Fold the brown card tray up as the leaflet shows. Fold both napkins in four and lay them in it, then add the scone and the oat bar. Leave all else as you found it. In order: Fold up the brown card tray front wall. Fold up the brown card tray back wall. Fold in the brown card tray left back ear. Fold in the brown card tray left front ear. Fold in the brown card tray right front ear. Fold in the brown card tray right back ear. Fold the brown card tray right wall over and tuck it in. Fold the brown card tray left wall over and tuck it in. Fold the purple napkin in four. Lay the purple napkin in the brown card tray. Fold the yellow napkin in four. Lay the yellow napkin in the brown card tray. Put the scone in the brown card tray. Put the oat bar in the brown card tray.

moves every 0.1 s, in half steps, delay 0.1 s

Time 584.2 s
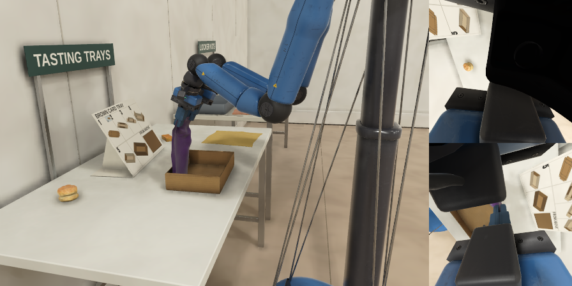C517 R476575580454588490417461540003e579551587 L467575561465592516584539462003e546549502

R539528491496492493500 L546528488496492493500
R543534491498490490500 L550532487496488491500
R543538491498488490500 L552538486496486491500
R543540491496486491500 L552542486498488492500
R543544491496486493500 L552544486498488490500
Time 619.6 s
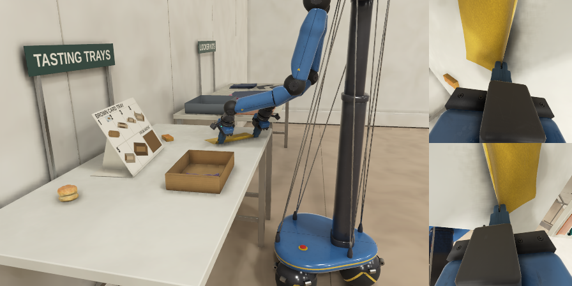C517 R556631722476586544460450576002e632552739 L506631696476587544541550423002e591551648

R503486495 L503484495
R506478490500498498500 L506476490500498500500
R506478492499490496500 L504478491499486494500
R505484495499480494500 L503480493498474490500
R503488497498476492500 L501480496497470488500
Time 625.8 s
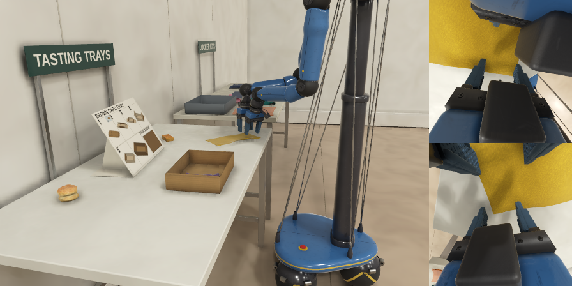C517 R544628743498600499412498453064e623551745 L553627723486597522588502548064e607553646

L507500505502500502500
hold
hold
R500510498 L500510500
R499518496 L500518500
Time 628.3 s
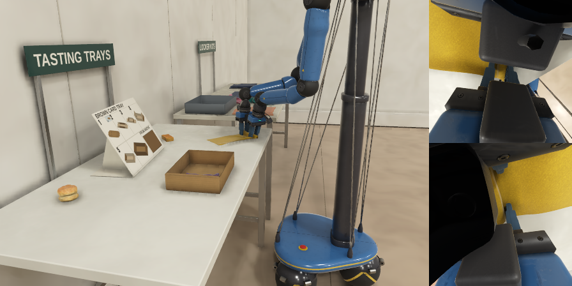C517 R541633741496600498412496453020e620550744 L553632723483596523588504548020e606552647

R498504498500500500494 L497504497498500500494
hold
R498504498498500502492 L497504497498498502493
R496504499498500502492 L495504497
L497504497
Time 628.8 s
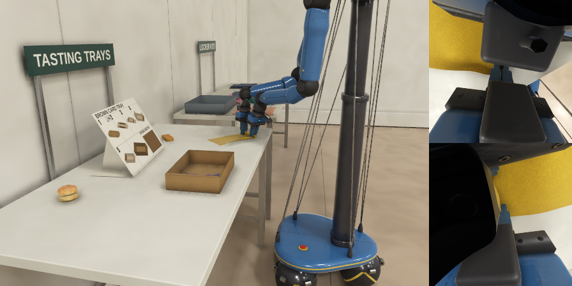C517 R541633741495600498412494453005e620550744 L552632723482596522587506549007e606552647

R496504499 L497504495
R496506499 L497504495
L497504497
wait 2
R498500500 L500500498
R498492498 L500492498
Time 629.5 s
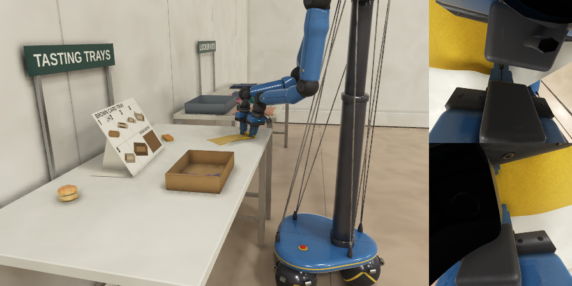C517 R540633740495600498412494453005e619550744 L551632723482596522587506549006e606553647

R498480498500502500495 L498480498498502500495
R498466500498504500500 L495466497498504500500
R494454501499510504500 L489452496498510502500
R492450500497514505500 L485448495499514504500
R496466499498510502500 L487468497499510504500
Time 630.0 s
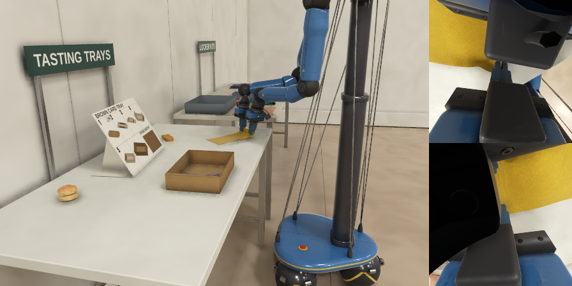C517 R539624740493600497410492458003e622551745 L549623722482596522590507544003e607553646

hold
R498500500 L498500500
hold
hold
L502500500
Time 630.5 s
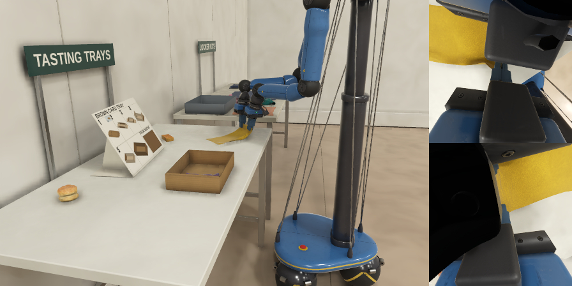C517 R538622740492600497408492461003e622551745 L548621722481596522591508541003e607553646

hold
hold
hold
R492470500497508505500 L487470497497508505500
R482440500496516511500 L472440494496516509500
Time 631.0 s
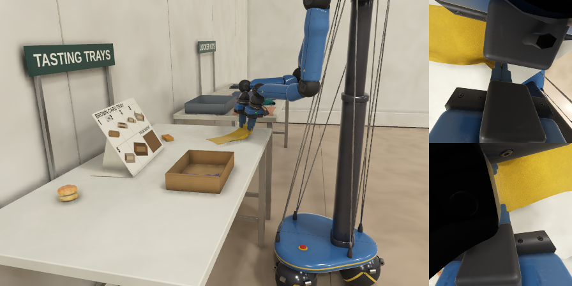C517 R538621740492600497408491461003e623551745 L548620721481596522591509540003e607553646

R479426499496518511500 L466426493496518511500
R479424497496518511500 L466424493495518513500
R475422497496518511500 L464422494495518513500
R473424498496518511500 L459424493496518511500
R473424498499518513500 L457424493498518511500
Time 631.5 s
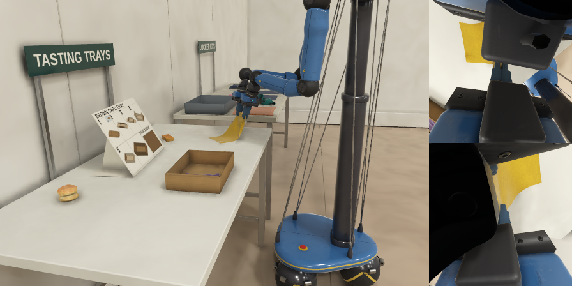C517 R532600740480598495405479478003e623551745 L538599720474594522595521524003e605552647

R472422496499520513500 L459422493497518513500
R472422494499520513500 L460422495497518513500
R472422496499518513500 L460424495499518513500
R472426496499518513500 L459428493499518513500
R472430496499518513500 L462430494499518513500
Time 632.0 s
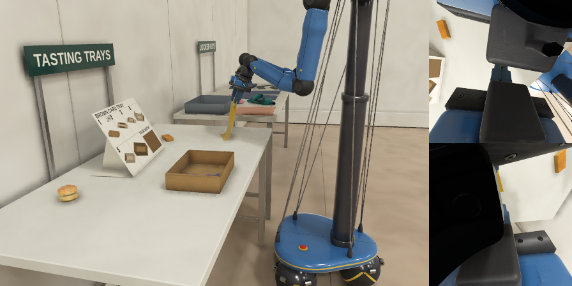C517 R524578739467595499406467496003e618550744 L527578718468591526595532506003e600552651

R474434495501518512500 L462434496501518512500
R476436495501518512500 L464438496501518512500
R481442496501518512500 L466442495501518512500
R483450496501518512500 L470450496501518512500
R487458495503518512500 L473458498501518514500
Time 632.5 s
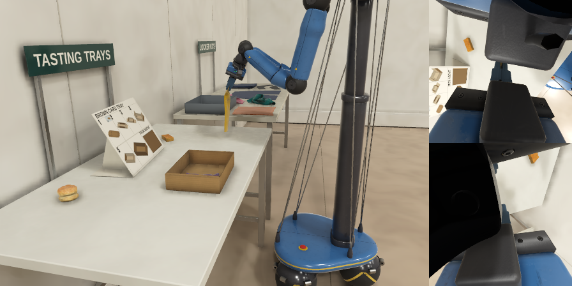C517 R518561738457590505411457512003e612548742 L517561717462587533590543490003e593550655

R491466498503518512500 L479468499503518512500
R496482499 L487482499502510508500
R500494498500504502500
hold
R500500502
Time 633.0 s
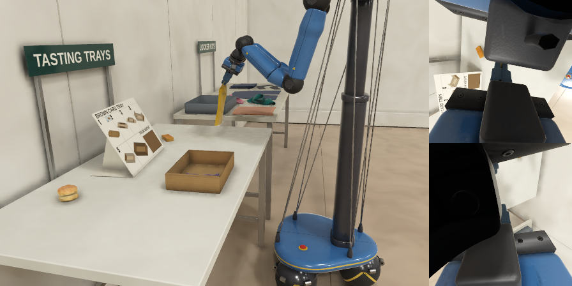C517 R516555737452587511415451520003e611547740 L513555716460584537585549482003e591550655

L502498500500502500500
hold
hold
L500500500
R500500502
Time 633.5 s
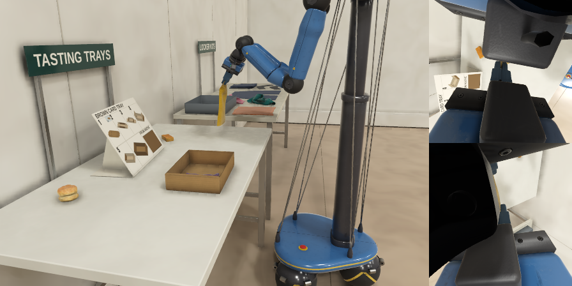C517 R516555737452587511415451520003e611547741 L513555716460584538585549482003e591550655

hold
hold
hold
hold
hold
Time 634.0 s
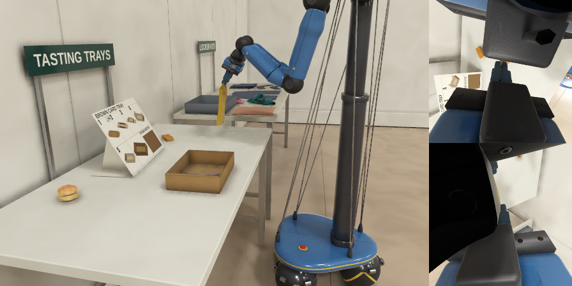C517 R516555737452587511415451520003e611547741 L513555716460584538585549482003e591550655

hold
hold
B500504500
B500509500
B500515500
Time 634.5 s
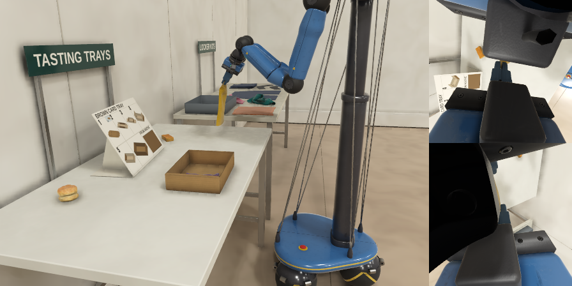C517 R516555737452587511415451520003e610547739 L513555716460584537585549482003e590550654

B499521500
B499527500
B499531500
B499536500
B499540500
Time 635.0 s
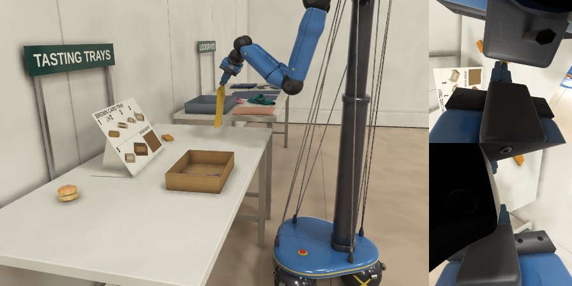C517 R512555723452587511415451520003e606547724 L509555702460584538585549482003e586550639

B499544499
B499548499
B499551500
B499554500
B499556500
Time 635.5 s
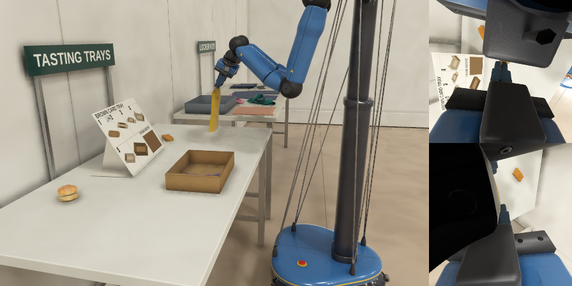C517 R505555698452587511415451520003e599547698 L502555677460584538585549482003e579550613

B499558500
B498559500
B498560500
B499559500
B499559500
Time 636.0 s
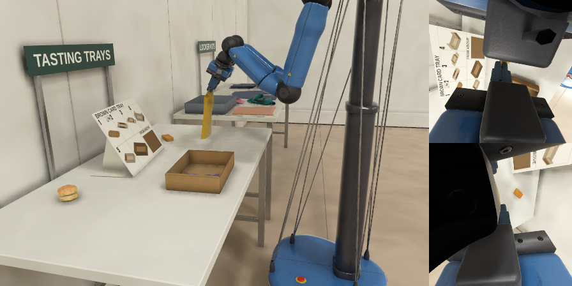C517 R496555666452587511415451520003e590547666 L493555645460584538585549482003e570550581

R500500500 B499558499
B499556499
B499554500
B498551500
B498548500
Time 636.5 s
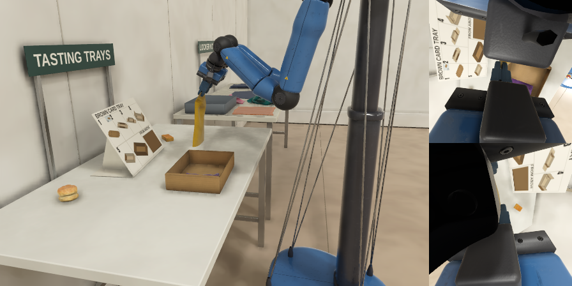C517 R487556636452587511415451520003e581547637 L484555615460584538585549482003e561550552

B499544500
B499541500
B499537500
B499532500
B500526500
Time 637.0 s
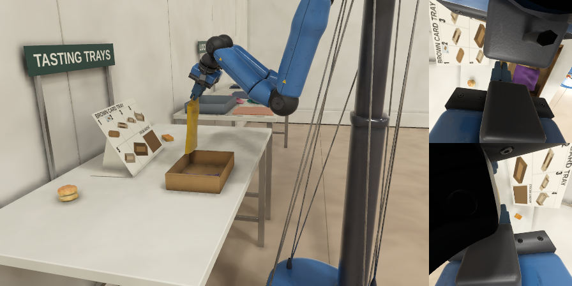C517 R481555614452587511415451520003e576547616 L478555593460584538585549482003e555550531

B500521500
B500515500
B500509500
B500504500
hold
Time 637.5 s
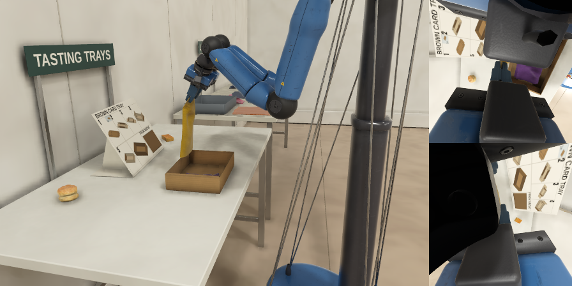C517 R479555606452587511415451520003e573547609 L475555585460584538585549482003e553550524

hold
hold
hold
hold
R504510499500500498500 L502506500500500498500
